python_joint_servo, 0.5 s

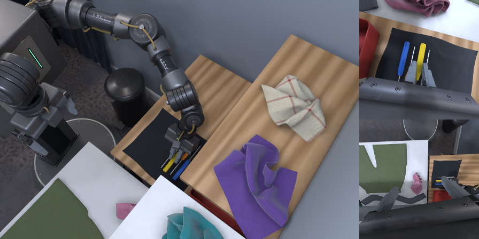R joints 168 4 -147 101 -27 68 -173, 438 -128 1208, 0 0 -100, 0 100 0, 110. L joints 95 8 -117 55 -47 40 -130, 649 49 832, -10 -49 -87, -98 20 0, 15. Torso joints 644. Base. Camera 858 -269 1842, -23 41 -88, 90 44 -3
right.servo_j([2.923, 0.063, -2.558, 1.766, -0.468, 1.186, -3.013])
right.gripper.move(0.110)
left.servo_j([1.650, 0.148, -2.042, 0.966, -0.819, 0.703, -2.277])
left.gripper.move(0.015)
torso.move(0.644)
base.move(0.000, 0.000, 0.000)

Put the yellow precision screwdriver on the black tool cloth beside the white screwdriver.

left.servo_j([1.626, 0.142, -2.049, 0.951, -0.803, 0.695, -2.282])
left.gripper.move(0.012)
